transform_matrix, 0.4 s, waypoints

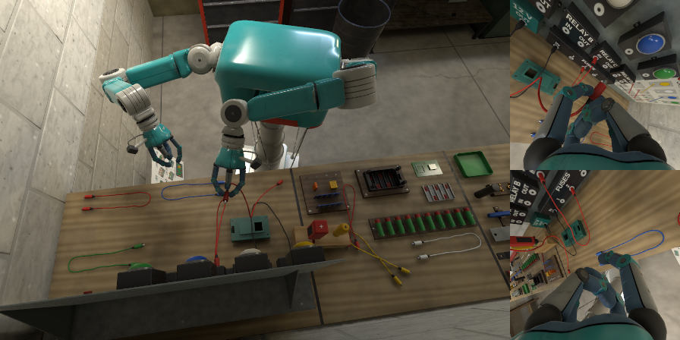R 432 -281 1109, 43 43 -79, -73 -35 -59, 0, tips 0 22 80, 15 0 123, 0 -7 98, -15 0 123. L 530 -76 1188, 76 0 -64, 63 18 75, 0, tips 0 -22 80, 12 0 123, 0 8 98, -10 0 122. Base. Camera 755 34 1860, -41 -6 -91, -17 98 1
right matrix: 0.531 -0.731 0.429 0.432 -0.831 -0.348 0.434 -0.281 -0.168 -0.586 -0.792 1.109; gripper: 0.000; thumb: 0.000 0.022 0.080; index: 0.015 0.000 0.123; middle: 0.000 -0.007 0.098; ring: -0.015 0.000 0.123
left matrix: -0.111 0.635 0.765 0.530 0.984 0.178 -0.005 -0.076 -0.140 0.752 -0.644 1.188; gripper: 0.000; thumb: 0.000 -0.022 0.080; index: 0.012 0.000 0.123; middle: 0.000 0.008 0.098; ring: -0.010 0.000 0.122
base: 0.000 0.000 0.000

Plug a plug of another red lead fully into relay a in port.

right matrix: 0.531 -0.731 0.428 0.432 -0.830 -0.348 0.435 -0.281 -0.169 -0.586 -0.792 1.109; thumb: 0.000 0.024 0.085; middle: 0.000 -0.017 0.087; ring: -0.014 0.000 0.123
left matrix: -0.211 0.679 0.704 0.556 0.958 0.286 0.011 -0.070 -0.194 0.676 -0.711 1.094; thumb: 0.000 -0.023 0.085; index: -0.001 0.000 0.116; middle: 0.000 0.016 0.087; ring: 0.005 0.000 0.114
base: 0.000 0.000 0.001
